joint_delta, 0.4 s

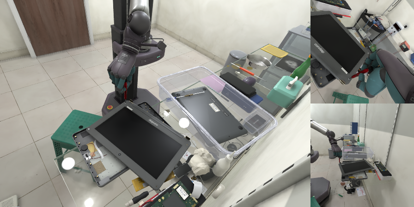R joints 49 21 12 89 -34 37 46, 473 -397 90, 1 -6 -100, 44 -90 6, 1, tips 18 34 106, 19 55 108, 7 45 63, -11 44 56, -22 42 51. Torso joints 521. Camera 878 -664 503, -48 53 -70, 65 75 12

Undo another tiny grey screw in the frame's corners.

R652507633507644436184499t500504498i501494497m500500500r500500500l500500500
